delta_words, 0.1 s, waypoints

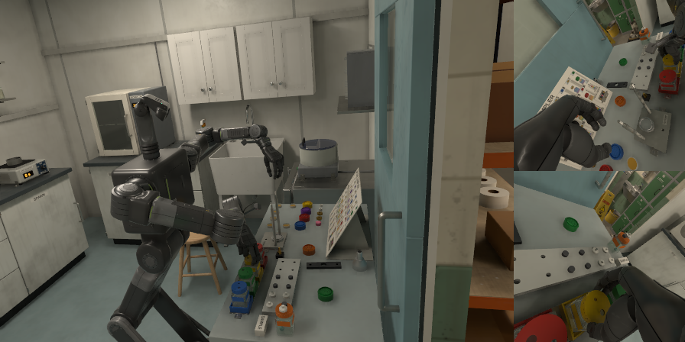R -103 776 1237, 0 100 0, 41 0 -91, 47, tips 11 15 124, 25 76 125, 6 78 125, -10 43 56, -22 42 51. L 19 564 1594, 0 100 0, -60 0 80, 27, tips 15 -26 125, 24 -67 125, 6 -68 125, -10 -40 66, -21 -39 60. Base. Camera 867, -3 32 95, 99 10 0

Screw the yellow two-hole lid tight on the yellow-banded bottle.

R right 1 away 1 cw 5 close 15t509532492i498486497m499484495r500500500l501498502 L right 0 tipaway 0 open 1t500500500m500500500r500500500l499500499 B500501500
